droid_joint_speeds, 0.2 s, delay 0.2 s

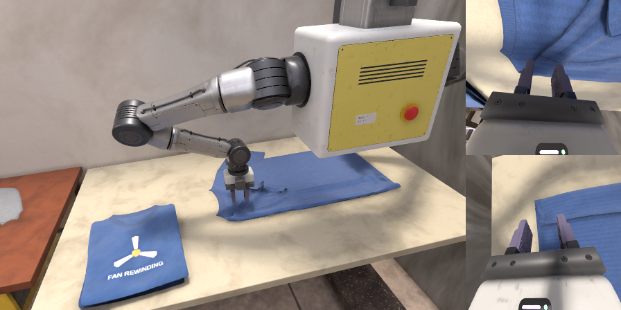R joints 68 56 -105 111 112 -95 54, 265 -282 140, -83 0 -56, 0 100 1, 46. L joints 57 68 -120 141 33 -68 84, 180 286 62, -5 1 -100, -8 -100 -1, 34. Torso joints 430. Base. Camera -626 453 688, 86 -16 -49, -22 -97 -6

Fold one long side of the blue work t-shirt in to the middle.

[-0.01, -0.01, 0.00, -0.01, -0.01, 0.01, -0.01, 0.51, 0.09, -0.50, 0.14, -0.09, 0.35, -0.21, 0.12, 0.50, 0.005, 0.000, 0.000, 0.00]
